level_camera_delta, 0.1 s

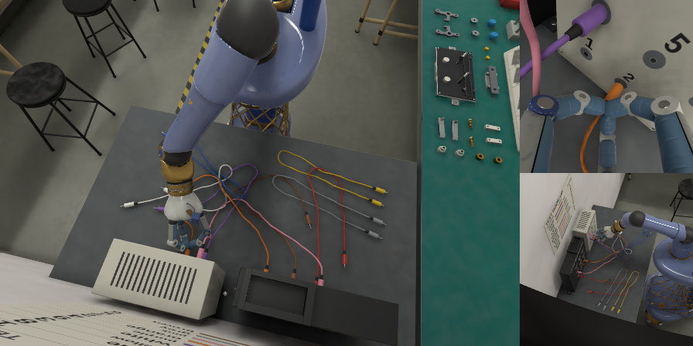R -163 757 120, 6 65 -76, -100 4 -5, 0, tips 0 -8 133, 5 3 132, -8 6 134. Base. Camera 809, 2 92 39, 100 -2 0

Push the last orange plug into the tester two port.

R499500492499500500506t500515488i485491485m519487482
